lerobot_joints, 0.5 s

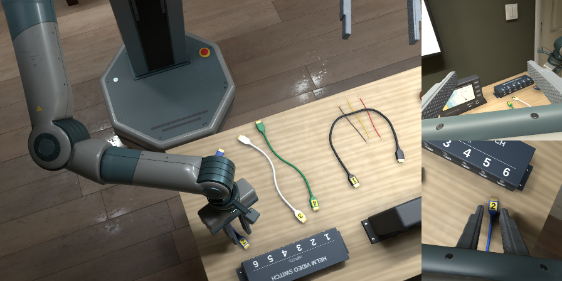R joints 63 13 -70 81 -135 80 44, 741 11 37, 39 12 -91, 31 -95 0, 30. L joints -21 44 45 142 -100 45 -7, 484 397 338, 91 -42 -7, -42 -91 1, 128. Torso joints 665. Camera 821 -101 1049, -31 12 -94, 34 94 1
{"right_j1.pos": 62.9, "right_j2.pos": 12.8, "right_j3.pos": -70.3, "right_j4.pos": 81.0, "right_j5.pos": -135.2, "right_j6.pos": 80.1, "right_j7.pos": 44.1, "right_grip.pos": 23, "left_j1.pos": -21.3, "left_j2.pos": 44.2, "left_j3.pos": 44.6, "left_j4.pos": 141.7, "left_j5.pos": -100.3, "left_j6.pos": 44.6, "left_j7.pos": -6.9, "left_grip.pos": 100, "t1.pos": 664.6}

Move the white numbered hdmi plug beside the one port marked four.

{"right_j1.pos": 65.8, "right_j2.pos": 1.5, "right_j3.pos": -71.8, "right_j4.pos": 74.8, "right_j5.pos": -135.6, "right_j6.pos": 82.1, "right_j7.pos": 45.8, "right_grip.pos": 23, "left_j1.pos": -21.3, "left_j2.pos": 44.2, "left_j3.pos": 44.6, "left_j4.pos": 141.7, "left_j5.pos": -100.3, "left_j6.pos": 44.6, "left_j7.pos": -6.9, "left_grip.pos": 100, "t1.pos": 664.6}
